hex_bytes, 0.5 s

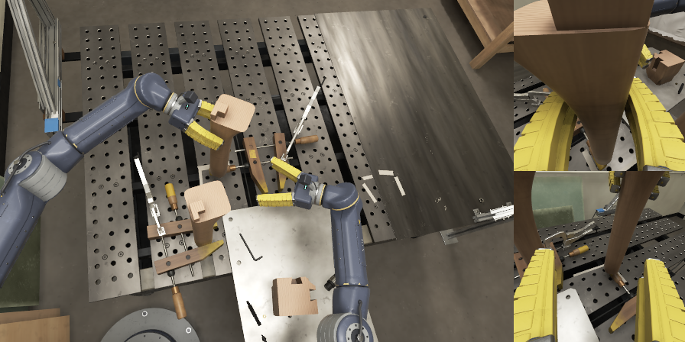R 152 920 358, -89 31 32, 34 0 94, 104. L 24 854 473, 90 31 -31, -31 -7 -95, 61. Camera 1198, 13 91 39, 99 -14 0

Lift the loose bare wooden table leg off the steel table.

8008008008008008000F36F0ACCAC04657B2914A47
